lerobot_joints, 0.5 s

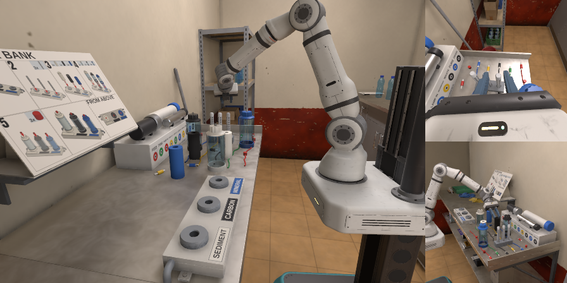R joints 30 17 107 -67 48 -76, 476 -415 236, -1 -79 -62, -100 -1 3, 32. Torso joints 495. Base. Camera 431 832 413, 9 -95 -30, -100 -9 -3
{"j1.pos": 29.8, "j2.pos": 17.4, "j3.pos": 107.5, "j4.pos": -67.4, "j5.pos": 48.0, "j6.pos": -76.1, "grip.pos": 30, "t1.pos": 494.5, "forward.pos": 0.0, "left.pos": 0.0, "turn_left.pos": 0.0}

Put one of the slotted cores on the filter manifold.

{"j1.pos": 31.7, "j2.pos": 20.1, "j3.pos": 103.8, "j4.pos": -63.4, "j5.pos": 48.3, "j6.pos": -77.9, "grip.pos": 30, "t1.pos": 494.5, "forward.pos": -0.1, "left.pos": 0.0, "turn_left.pos": 0.0}
